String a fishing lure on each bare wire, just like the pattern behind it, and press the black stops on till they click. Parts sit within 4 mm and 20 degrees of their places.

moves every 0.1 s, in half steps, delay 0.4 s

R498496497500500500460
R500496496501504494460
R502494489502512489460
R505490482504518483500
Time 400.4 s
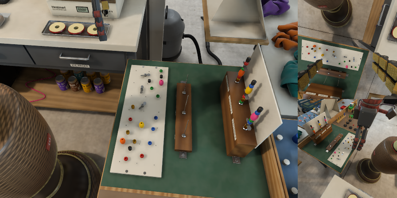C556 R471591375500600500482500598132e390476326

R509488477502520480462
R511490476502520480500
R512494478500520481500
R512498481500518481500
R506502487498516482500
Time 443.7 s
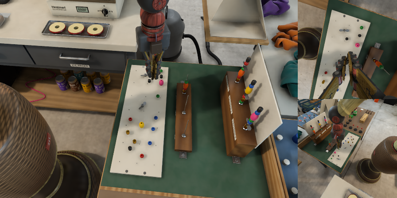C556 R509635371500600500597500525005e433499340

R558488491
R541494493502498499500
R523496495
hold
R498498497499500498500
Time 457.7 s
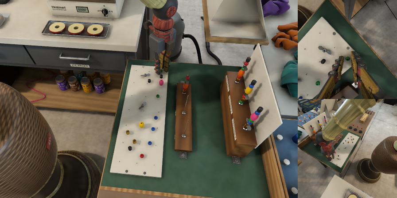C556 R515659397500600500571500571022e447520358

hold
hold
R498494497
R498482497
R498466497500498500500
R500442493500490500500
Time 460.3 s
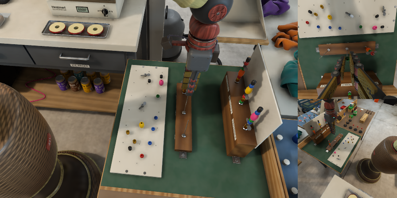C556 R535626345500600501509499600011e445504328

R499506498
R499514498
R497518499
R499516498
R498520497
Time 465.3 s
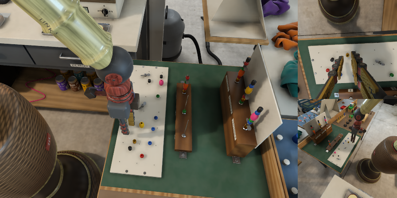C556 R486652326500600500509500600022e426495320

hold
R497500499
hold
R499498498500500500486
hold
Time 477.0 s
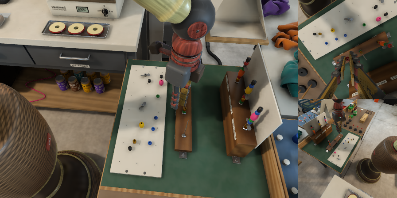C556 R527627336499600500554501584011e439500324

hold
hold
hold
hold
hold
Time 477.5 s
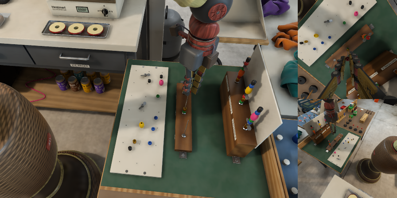C556 R535626346500600500571500571011e445504329

R498498497
R497498495
hold
hold
hold
R499504498
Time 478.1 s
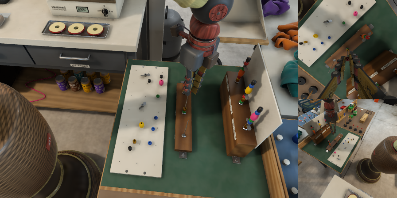C556 R535626346500600500571500571011e445504328

R499512498
R499516498
R499516498
R498518497
R496524498
R496538498
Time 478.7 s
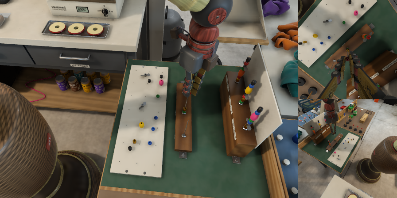C556 R535628345500600500571500571011e446505328

R496550498
R499556498
R499552498
R498540497
R498524497
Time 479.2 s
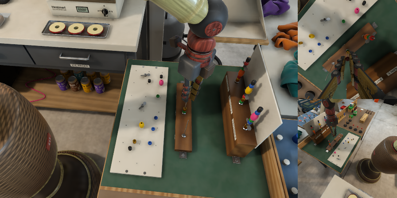C556 R535637345499600500571500571011e448508329

hold
R497500499
R499496498
hold
R498496497500500500511
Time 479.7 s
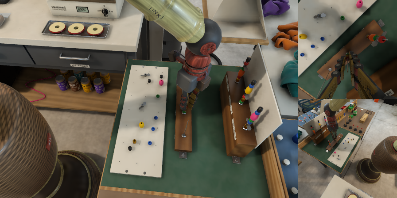C556 R535648345499600500571500571011e453514330

hold
hold
R499498498
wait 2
R497496499
R490494504
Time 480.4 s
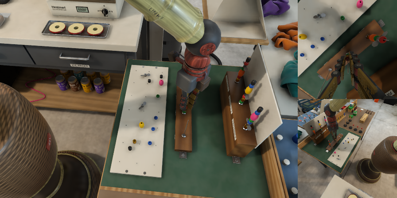C556 R535648345500600500571500571011e453514330

R483494511
R473492524
R463492531500502500500
R451492527500516500500
R441494516500530500500
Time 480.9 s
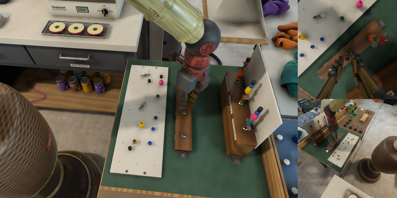C556 R534648346500600500571500571022e452514330

R436496507502536499500
R438496504502538499500
R441500500501538502500
R445500499501538502500
R450502499501538502500
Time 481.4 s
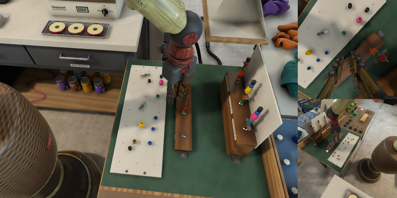C556 R524647352500600500578500562022e446509333

R452502499500538500500
R458502501500538500500
R460502500501538502500
R468502499501538502500
R473502498500538500500
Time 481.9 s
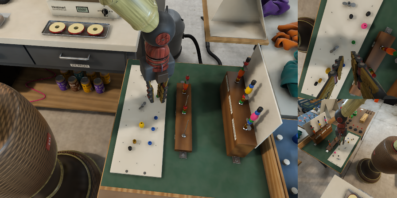C556 R509648353500600500595500531022e438503333

R477502498500538500500
R483500499500536500500
R490500499500532500500
R494498499500524500500
R496498498501512502500
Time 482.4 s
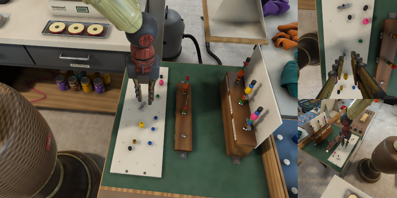C556 R499649354500600500600500496022e433501333

R498496497501504502500
hold
R499496498
R499500498
R499512498
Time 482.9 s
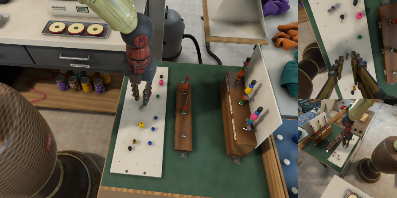C556 R497650354500600500596500471022e432500333

R499526498
R497532499
R499528498
R499518498
R498510497
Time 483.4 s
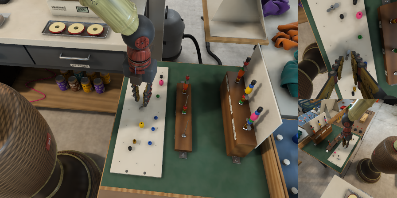C556 R497652354500600500596500471022e433501334

R498504497
R499502498
hold
hold
R498496497499500498478
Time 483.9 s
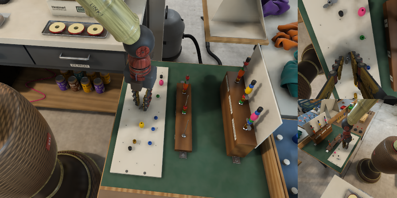C556 R497658354499600500596501471022e437505335

hold
hold
hold
hold
hold
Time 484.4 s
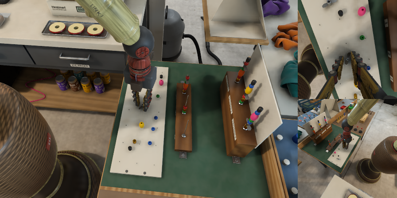C556 R497659354500600500596500471022e437505335

hold
hold
hold
hold
R499494498
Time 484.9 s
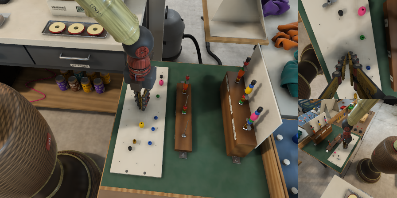C556 R497659354500600500596500471007e437505335

R499482498
R499466498500498500500
R505442497500488500500
R517424494501478502500
R537414488501474502500
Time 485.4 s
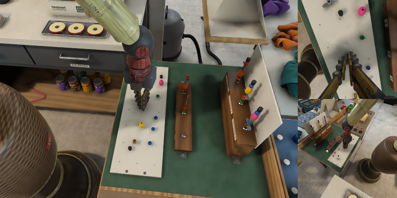C556 R497659354500600500596500471006e437505335

R554416485500472500500
R572424483500472500500
R578434481500472500500
R586446479500472500500
R588454478499472498500
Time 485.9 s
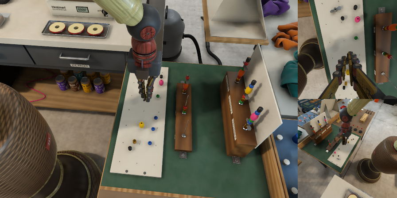C556 R503641352500600500599500487006e431498332

R579468478499472498500
R565480483499474498500
R545492488500478500500
R530496491502482499500
R515498493501490497500
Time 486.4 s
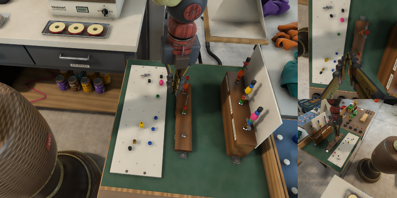C556 R525627348500600500599500513006e438499329

hold
hold
R497504499500514500500
R497514499500526500500
R499518498500520500500
